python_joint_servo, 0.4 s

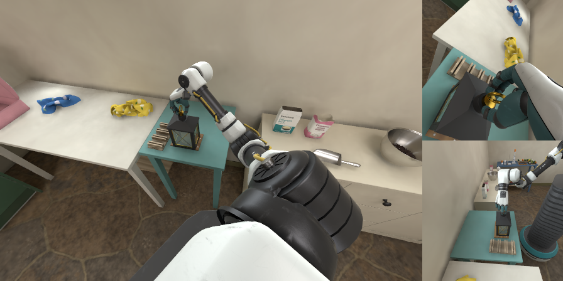R joints 29 34 96 49 -89 -19, 531 -373 226, -1 -1 -100, 90 44 -1, 20, tips 16 30 124, 23 65 125, 6 65 125, -10 40 65, -21 39 59. Torso joints 442. Base. Head -47 51. Camera 43 -61 719, 43 -45 -78, -73 -69 0
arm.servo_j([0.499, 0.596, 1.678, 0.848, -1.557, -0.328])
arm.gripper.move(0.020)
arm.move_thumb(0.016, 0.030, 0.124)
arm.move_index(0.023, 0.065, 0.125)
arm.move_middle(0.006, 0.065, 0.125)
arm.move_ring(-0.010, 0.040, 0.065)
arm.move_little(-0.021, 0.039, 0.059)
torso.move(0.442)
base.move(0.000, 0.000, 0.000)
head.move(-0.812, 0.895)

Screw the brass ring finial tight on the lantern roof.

arm.servo_j([0.445, 0.510, 1.776, 0.523, -1.551, 0.058])
arm.gripper.move(0.002)
arm.move_thumb(0.018, 0.059, 0.111)
arm.move_index(0.021, 0.051, 0.120)
arm.move_middle(0.005, 0.052, 0.119)
arm.move_ring(-0.010, 0.040, 0.062)
arm.move_little(-0.021, 0.039, 0.056)
